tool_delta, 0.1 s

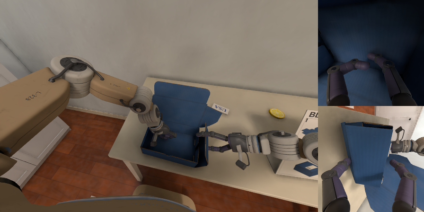R 192 476 220, -78 55 30, -54 -83 14, 97, tips 0 -58 146, 0 55 147. L 33 574 287, 31 95 6, -92 28 25, 0, tips 0 -1 146, 0 -11 108. Base. Camera 1371, 0 75 67, 100 1 0

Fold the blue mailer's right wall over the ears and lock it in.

R501518514489500501497t500504500i500500500 L502503506499500500512t500518507i500500500 B500500500
